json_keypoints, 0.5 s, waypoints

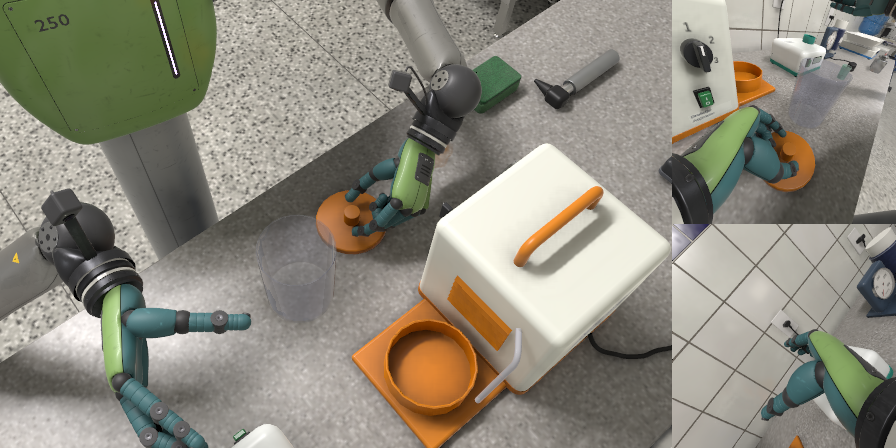R 544 -26 1180, 65 76 -4, 76 -65 3, 96, tips 15 -12 123, 21 106 124, 4 106 125, -13 107 122, -28 104 102. L 317 236 946, -21 -70 -68, -96 29 0, 28, tips 15 -18 125, 15 -76 125, 7 -44 74, -10 -40 66, -21 -39 59. Camera 745 -4 1764, -45 22 -87, 43 90 1
{"right": {"points": [465.6, -116.7, 1184.2, 500.2, 11.8, 1178.5, 588.0, -64.0, 1181.4], "thumb": [14.9, -12.0, 123.1], "index": [21.1, 105.6, 124.2], "middle": [3.9, 106.3, 125.3], "ring": [-12.6, 106.7, 121.6], "little": [-28.1, 104.4, 102.2]}, "left": {"points": [342.2, 320.6, 1027.4, 294.0, 243.3, 945.8, 339.6, 229.6, 945.7], "thumb": [15.0, -17.5, 124.6], "index": [15.3, -76.2, 125.3], "middle": [6.5, -44.0, 73.8], "ring": [-9.8, -40.0, 66.1], "little": [-21.2, -39.2, 59.4]}}

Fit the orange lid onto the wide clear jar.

{"right": {"points": [465.6, -116.7, 1184.2, 500.2, 11.9, 1178.4, 588.0, -63.9, 1181.3]}, "left": {"points": [341.1, 317.6, 1019.1, 296.8, 239.4, 937.2, 335.0, 227.9, 937.2], "thumb": [15.0, -23.4, 124.0], "index": [15.3, -70.2, 124.8], "middle": [6.5, -43.1, 73.3], "ring": [-9.9, -40.1, 65.7], "little": [-21.0, -39.2, 59.5]}}
